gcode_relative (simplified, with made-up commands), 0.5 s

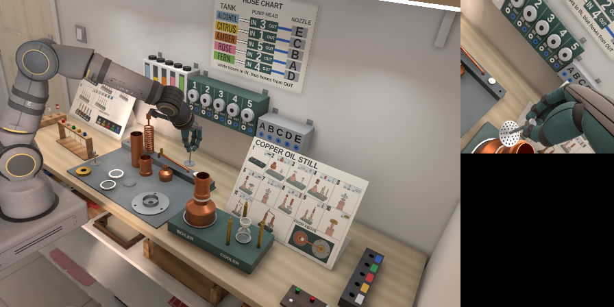R 458 -240 1056, 0 1 -100, 100 -1 0, 4, tips 13 31 104, 20 49 105, 5 46 106. Base. Camera -276 -867 1590, 73 48 -49, 59 -81 9

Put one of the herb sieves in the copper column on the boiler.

G91 G1 X-0.4 Y-28.6 Z-13.4 A0.0 B0.1 C-4.7 S0.0
